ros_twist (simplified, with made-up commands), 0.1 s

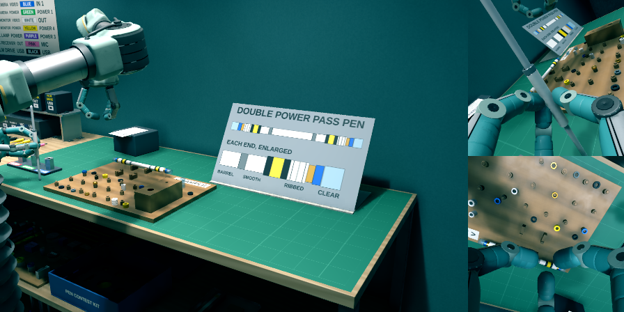R 538 -62 193, 0 0 -100, 14 99 0, 18, tips 0 -17 133, 14 9 132, -14 9 132. L 466 149 110, 54 -84 -1, -84 -54 1, 5, tips 0 15 147, 6 -6 143, -5 -6 143. Base. Camera -281 -974 446, 82 50 -29, 52 -85 0

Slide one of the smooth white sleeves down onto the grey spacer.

right_twist: {linear: {x: 0.071, y: -0.201, z: -0.119}, angular: {x: 0.00, y: 0.00, z: 0.00}}
right_gripper: {position: 0.018}
right_thumb: {thumb_x: 0.000, thumb_y: 0.000, thumb_z: 0.000}
right_index: {index_x: 0.000, index_y: 0.000, index_z: 0.000}
right_middle: {middle_x: 0.000, middle_y: 0.000, middle_z: 0.000}
left_twist: {linear: {x: 0.000, y: 0.000, z: 0.000}, angular: {x: 0.00, y: 0.00, z: 0.00}}
left_gripper: {position: 0.000}
left_thumb: {thumb_x: 0.000, thumb_y: 0.000, thumb_z: 0.000}
left_index: {index_x: 0.000, index_y: 0.000, index_z: 0.000}
left_middle: {middle_x: 0.000, middle_y: 0.000, middle_z: 0.000}
cmd_vel: {linear: {x: 0.000, y: 0.000}, angular: {z: 0.00}}
